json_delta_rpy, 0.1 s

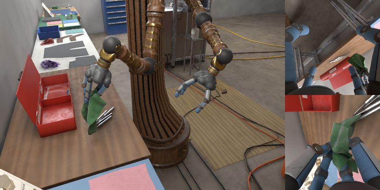R -2 -866 1075, -34 -37 -86, 93 -2 -35, 0, tips 0 -9 181, 17 -4 175, 4 7 182, -9 1 183. L 407 -547 990, -44 -39 -81, 69 -72 -2, 160, tips 0 89 179, 90 0 179, 0 -90 179, -90 0 179. Base. Camera 643 -1505 1599, -41 76 -51, 89 46 -3

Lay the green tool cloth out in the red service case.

{"right": {"position": {"x": -7.0, "y": 4.6, "z": 0.9}}}
